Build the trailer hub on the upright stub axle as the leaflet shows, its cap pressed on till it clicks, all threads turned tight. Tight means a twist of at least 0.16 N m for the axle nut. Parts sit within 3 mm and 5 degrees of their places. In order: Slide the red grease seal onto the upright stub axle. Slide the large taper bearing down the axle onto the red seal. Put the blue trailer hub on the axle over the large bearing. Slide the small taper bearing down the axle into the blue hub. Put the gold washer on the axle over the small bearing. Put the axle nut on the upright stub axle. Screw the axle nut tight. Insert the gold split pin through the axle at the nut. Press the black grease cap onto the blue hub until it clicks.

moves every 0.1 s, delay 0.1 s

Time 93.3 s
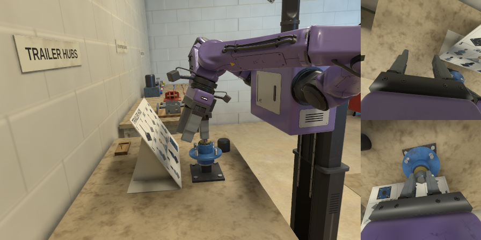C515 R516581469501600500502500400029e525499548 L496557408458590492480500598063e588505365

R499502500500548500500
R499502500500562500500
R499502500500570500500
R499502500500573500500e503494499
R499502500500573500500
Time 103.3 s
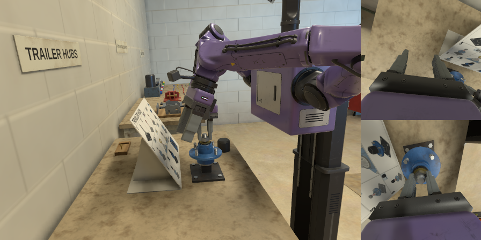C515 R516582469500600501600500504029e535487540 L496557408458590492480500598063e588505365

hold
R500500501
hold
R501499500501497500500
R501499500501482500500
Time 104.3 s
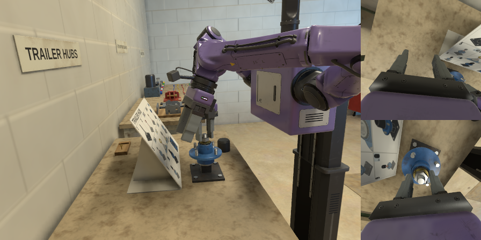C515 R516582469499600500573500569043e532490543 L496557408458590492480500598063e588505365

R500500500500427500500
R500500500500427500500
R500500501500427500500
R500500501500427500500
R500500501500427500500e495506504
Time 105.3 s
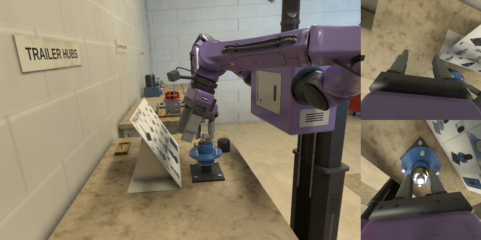C515 R516582469500600499404500529043e526496548 L496557408458590492480500598063e588505365

R500500500500427500500e498504501
R500500500500427500500
R500499500500427500500
R500500500500427500500
R500500500500427500500
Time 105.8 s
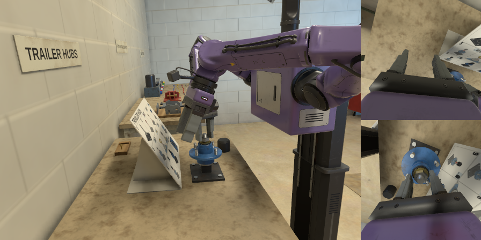C515 R516582469501600499426500432043e525498548 L496557408458590492480500598063e588505365

R500500500500427500500
R500500500500427500500
R500500500500428500500e499501499
R500500500500432500500
R500500500501440500500
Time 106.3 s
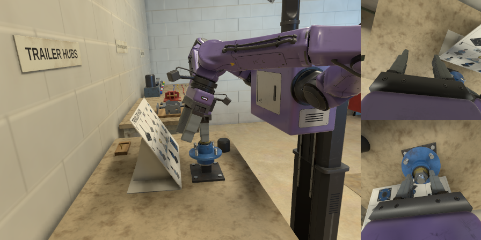C515 R516582469501600500520500402043e524500548 L496557408458590492480500598063e588505365

R500500500501459500500
R500500500500478500500
hold
hold
hold
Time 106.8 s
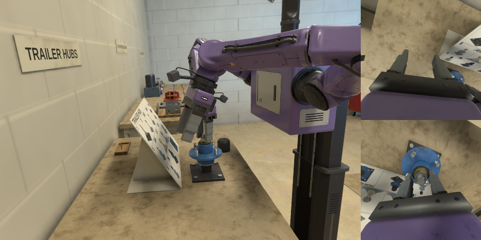C515 R516582469501600501554500416043e524500548 L496557408458590492480500598063e588505365

R500500500500500500475
hold
hold
R500500501
R500500501500503500500
R500500501500518500500
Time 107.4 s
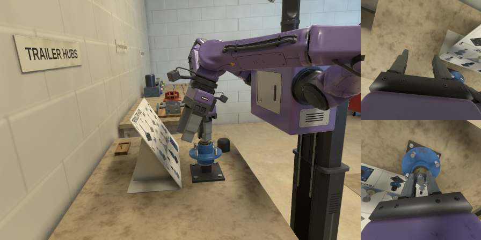C515 R516582469501600500554500416029e524500548 L496557408458590492480500598063e588505365

R500500501500536500500
R500500501500555500500
R500500501500565500500e503496499
R500500501500571500500
R500500501500572500500
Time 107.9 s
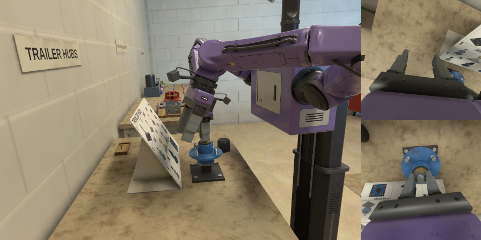C515 R516582469501600500495500400029e524500548 L496557408458590492480500598063e588505365

R500500501500573500500
R500500500500573500500
R500500500500573500500
R500500500500573500500e503494497
R500500500500573500500
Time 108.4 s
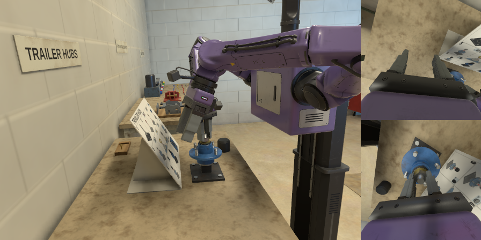C515 R516582469501600499412500453029e525498548 L496557408458590492480500598063e588505365

R500500500500573500500
R500500500500574500500
R499500500500574500500e505493497
R499500500500573500500
R499500500500573500500
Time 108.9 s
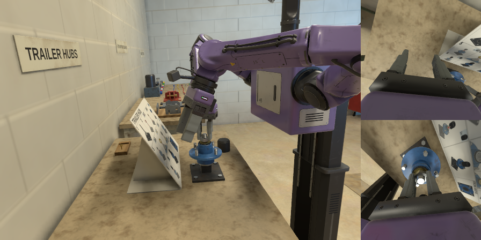C515 R516582469500600499415500553029e527496547 L496557408458590492480500598063e588505365

R499500500500573500500
R499500500500573500500e506491494
R499500500500573500500
R499500500500573500500
R499500501500574500500
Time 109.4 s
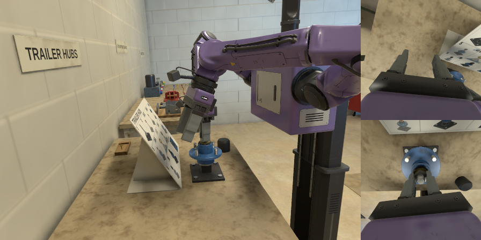C515 R516582469499600500503500600029e529492545 L496557408458590491480500598063e588505365

R499500501500574500500
R499500501500574500500e509490492
R499500501500572500500
R499500501500568500500
R499500501500560500500
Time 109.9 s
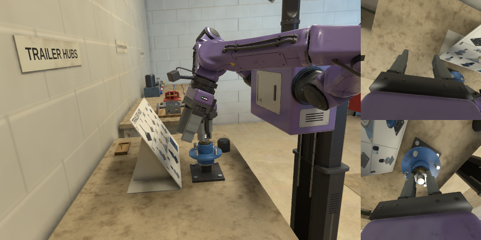C515 R516582469500600500588500548029e532489542 L496557408458590492480500598063e588505365

R499500501500541500500
R499500501500522500500
hold
hold
hold
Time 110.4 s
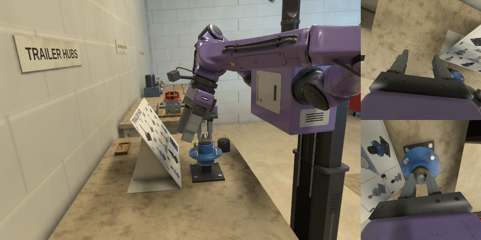C515 R516582469500600501600500504029e533488541 L496557408458590492480500598063e588505365

R499500501500500500514
hold
hold
hold
R501500500500496500500
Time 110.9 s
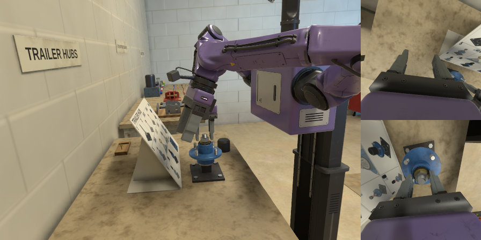C515 R515583469500600501600500504043e533488541 L496557408458590491480500598063e587505365

R501500500500481500500
R501500500500463500500
R500500500500446500500
R500500500500435500500e494507505
R500500501500430501500
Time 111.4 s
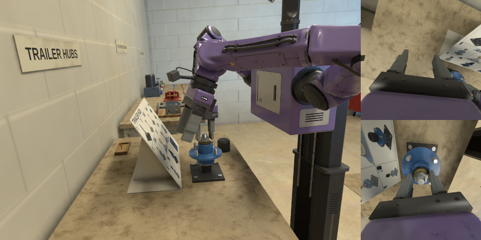C515 R516583469500600501590500544043e531490543 L496557408458590492480500598063e587505365

R500500500500428501500
R500499500500427500500
R500500500500427500500
R500500500500427500500
R500500500500427500500e495506504
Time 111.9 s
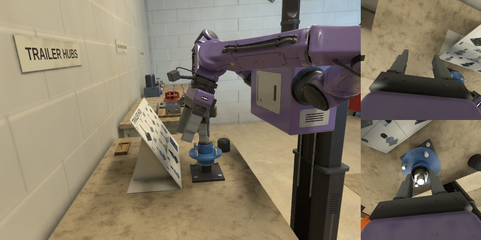C515 R516582469499600500508500600043e528493545 L496557408458590492480500598063e588505365

R500500500500427500500
R500499500500427500500
R501500500500427500500
R500500501500427500500
R500500501500427500500
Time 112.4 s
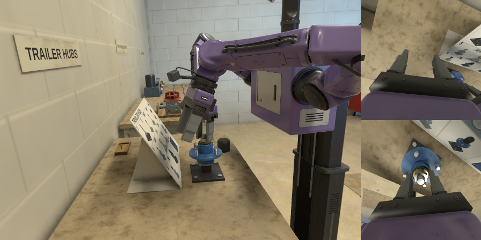C515 R516582469500600499418500557043e526496547 L496557408458590492480500598063e588505365

R500500500500427500500
R500500500500427500500e498504501
R500500500500427500500
R500500500500427500500
R500500500500427500500
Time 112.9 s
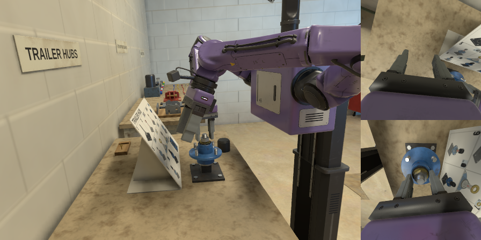C515 R516583469500600499409500458043e525498548 L496557408458590492480500598063e588505365

R500500500500427500500
R500500500500427500500
R500500500500427500500e499501499
R500500500501427500500
R500500500501432500500
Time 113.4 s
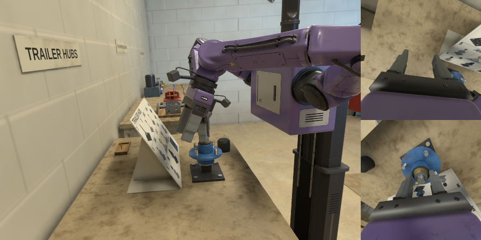C515 R516583469501600500490500401043e524500548 L496557408458590492480500598063e588505365

R500500500500440500500
R500500500500459500500
R500500501500478500500
hold
hold
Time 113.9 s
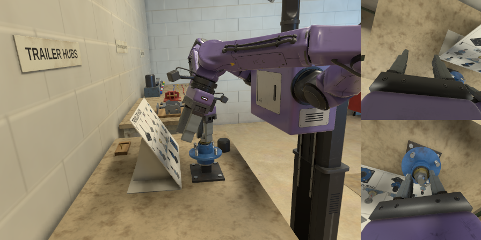C515 R516583469500600501553500415043e524500548 L496557408458590492480500598063e588505365

hold
R500499500500500500475
hold
hold
hold
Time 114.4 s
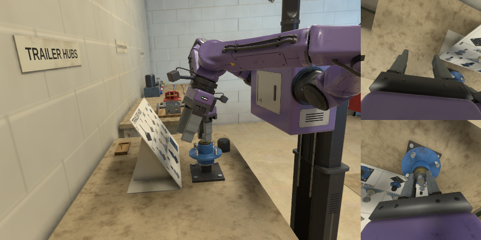C515 R516583469500600501554500416029e524500548 L496557408458590492480500598063e588505365

R500500501500503500500
R500500501500518500500
R500500501500537500500
R500500501500555500500
R500500501500565500500e502497499
R500500501500570500500
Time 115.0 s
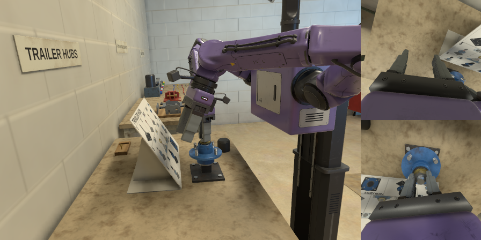C515 R516583469501600500515500401029e524500548 L496557408458590492480500598063e588505365

R500500501500573500500
R500500501500573500500
R500500501500573500500e503495499
R500500501500573500500
R500500501500573500500
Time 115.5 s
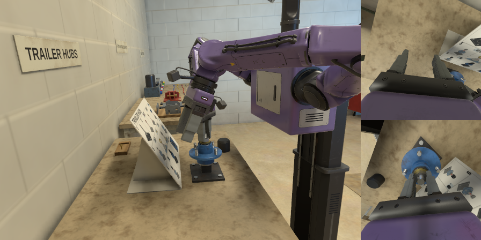C515 R516583469501600500423501436029e525499548 L496557408458590492480500598063e588505365

R500500501500574500500
R500500501500573500500
R500500501500573500500e505492497
R499500501500573501500
R499500501500574501500
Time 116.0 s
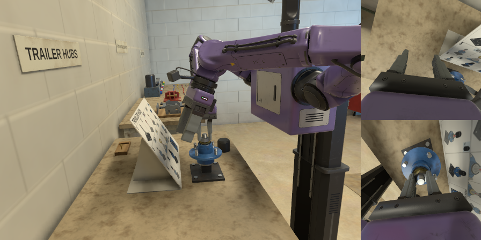C515 R516583469500600499406501534029e526496547 L496557408458590492480500598063e588505365

R499500501500574500500
R499500501500573500500
R499500501500573500500
R499500501500573500500e507491493
R499500501501573500500
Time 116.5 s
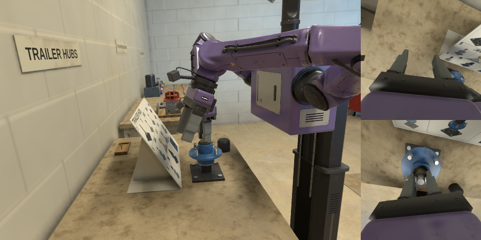C515 R516583469500600499482501598029e528494546 L496557408458590492480500598063e588505365

R499500501501573500500
R499500501501573500500
R499500501500573500500
R499500501500573500500
R499500501500569500500e509490491
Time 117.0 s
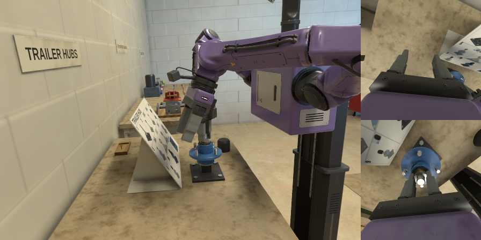C515 R516583469499600500576500565029e531490543 L496557408458590492480500598063e588505365

R499500501501560500500
R499500501501541500500
hold
R499500501500508500500
hold
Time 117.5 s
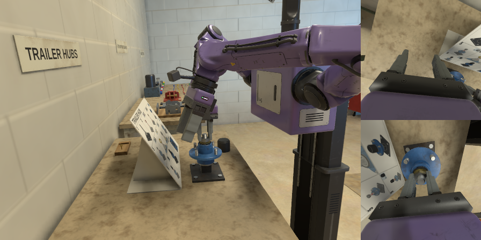C515 R516583469500600501600500505029e533488541 L496557408458590492480500598063e588505365

hold
hold
R499500501500499500514
hold
hold
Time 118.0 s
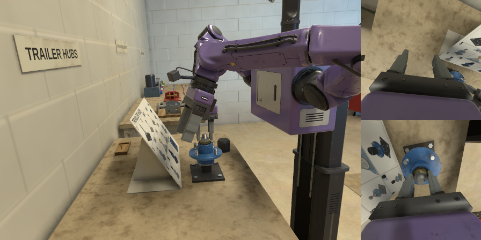C515 R516583469500600501600500504043e533488541 L496557408458590492480500598063e588505365

hold
R501500500500490500500
R501500500500473500500
R501500500500454500500
R500499500500440500500
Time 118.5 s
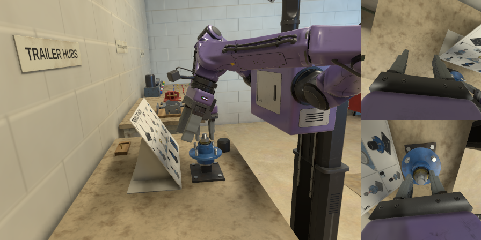C515 R516583469500600500596500528043e532489542 L496557408458590492480500598063e587505365

R500499500500432500500
R500500500500428500500
R500500500500427500500e494507505
R500500500500427500500
R500500500500427500500
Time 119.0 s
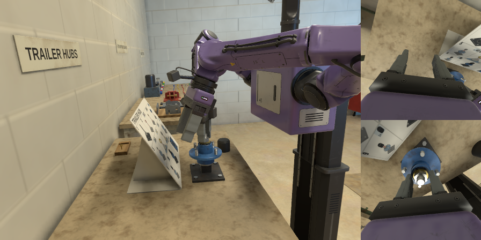C515 R516583469499600500529500596043e529493545 L496557408458590492480500598063e588505365

R501500500500427500500
R500500500500427500500
R500500500500427500500
R500500500500427500500e497505503
R500500500500427500500
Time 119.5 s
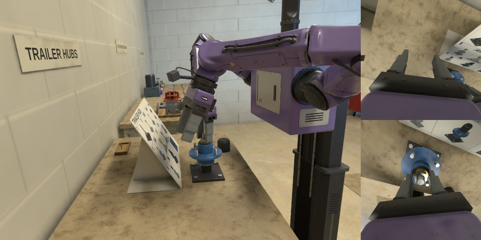C515 R516583469500600500432500573043e526496547 L496557408458590492480500598063e588505365

R500500500500427500500
R500500500500427500500
R500500501500427500500
R500500501500427500500
R500500501500427500500
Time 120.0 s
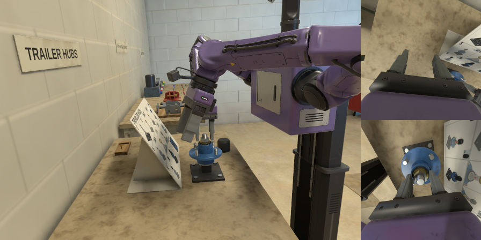C515 R516583469500600500402500478043e525498548 L496557408458590492480500598063e588505365

R501500500500427500500e498503500
R500500500500427499500
R500499500500427500500
R500500500500427500500
R500500500500427500500
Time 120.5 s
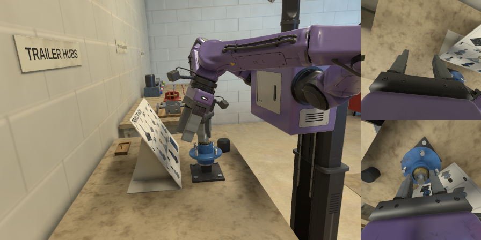C515 R516583469501600500470500405043e524500548 L496557408458590492480500598063e588505365

R500500500500429500500
R500500500500434500500
R500500500500449500500e501499498
R500500500501469500500
hold
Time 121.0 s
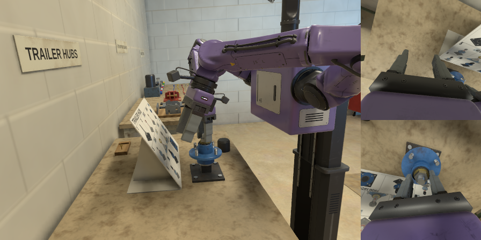C515 R516583470501600501551500414043e524501548 L496557408458591492480500598063e588505365

hold
hold
hold
R500500501500500500475
hold
hold
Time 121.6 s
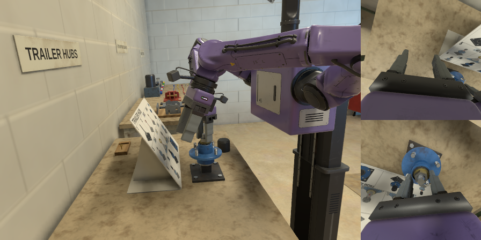C515 R516583469500600501554501416029e524500548 L496557408458590492480500598063e588505365

R500500501
R500500501500509500500
R500500501500524500500
R500500501500542500500
R500500501500558500500
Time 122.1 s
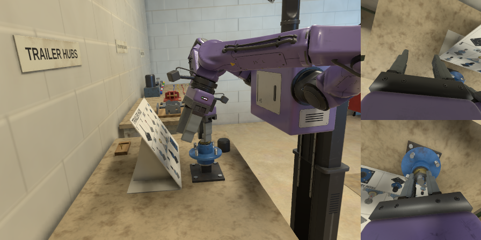C515 R516583469501600501542501409029e524500548 L496557408458590492480500598063e588505365

R500500501500567500500
R500500501500571500500
R500500501500572500500e502496500
R500500501500573500500
R500500501500573501500
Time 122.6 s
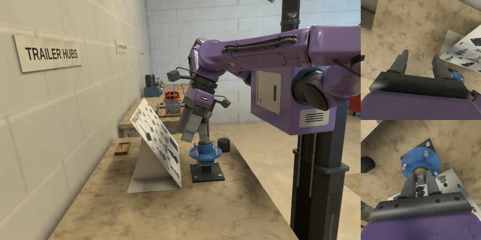C515 R516583469501600500450501413029e524500548 L496557408458590492480500598063e588505365

R500500501500574501500
R500500501500573501500
R500500501500573501500e504493498
R500500500500573501500
R500500500500573501500
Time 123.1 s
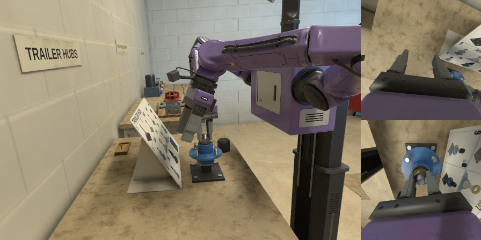C515 R516583469501600499400501499029e525498548 L496557408458590492480500598063e588505365

R499500500500573501500
R499500500500573500500e505492496
R499500501500574500500
R499500501500574501500
R499500501501573500500
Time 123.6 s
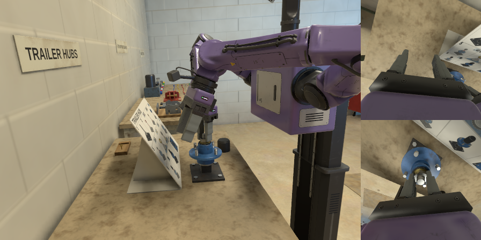C515 R516583469500600499449501586029e527495546 L496557408458590492480500598063e587505365

R499500501501573500500
R499500501501569500500
R499500501501562500500e507492493
R499500501500554500500
R499500501500547500500
